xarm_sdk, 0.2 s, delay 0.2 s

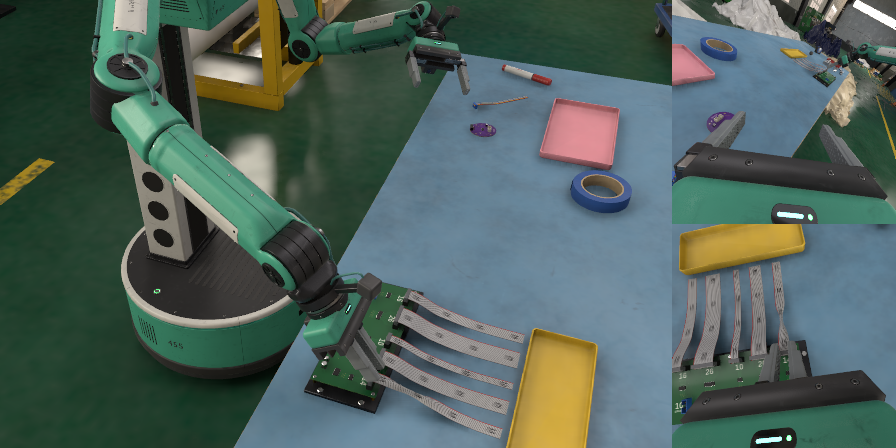R 697 -734 52, 55 -1 -83, 0 -100 1, 12. L 596 53 101, 42 -85 -32, -82 -51 25, 110. Camera 886 -1382 841, -28 74 -62, 94 35 0
right.set_servo_cartesian([696.8, -733.7, 52.2, 179.1, -33.4, 0.4])
right.set_gripper_position(96)
left.set_servo_cartesian([595.7, 52.6, 101.2, 141.8, -65.8, -22.6])
left.set_gripper_position(850)

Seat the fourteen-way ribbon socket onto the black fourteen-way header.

right.set_servo_cartesian([697.1, -733.0, 32.8, 179.0, -32.8, 0.6])
left.set_servo_cartesian([596.7, 52.1, 100.6, 141.8, -65.8, -22.6])
